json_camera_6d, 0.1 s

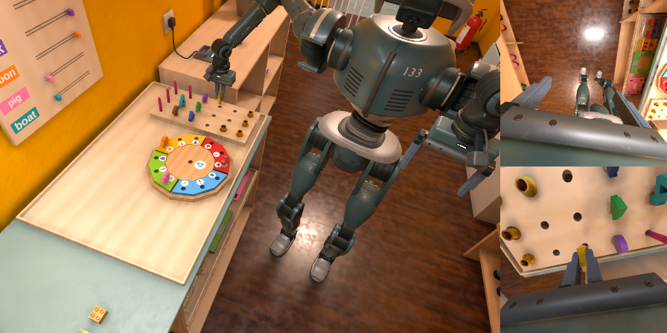R -125 -296 1338, -10 65 75, -94 -31 15, 11. L 381 19 666, -10 66 75, -83 -47 31, 110. Base. Camera 911, 10 -66 -75
{"right": {"position": [-0.125, -0.296, 1.338], "rotation": [-0.328, 0.692, -0.643, -0.940, -0.308, 0.148], "gripper": 0.011}, "left": {"position": [0.381, 0.019, 0.666], "rotation": [-0.551, 0.590, -0.590, -0.829, -0.469, 0.305], "gripper": 0.110}, "base": [0.000, 0.000, 0.000]}

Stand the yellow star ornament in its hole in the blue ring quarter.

{"right": {"position": [-0.131, -0.286, 1.298], "rotation": [-0.329, 0.693, -0.642, -0.940, -0.307, 0.150], "gripper": 0.000}, "left": {"position": [0.381, 0.019, 0.666], "rotation": [-0.551, 0.590, -0.590, -0.829, -0.469, 0.305], "gripper": 0.110}, "base": [0.000, 0.000, 0.000]}
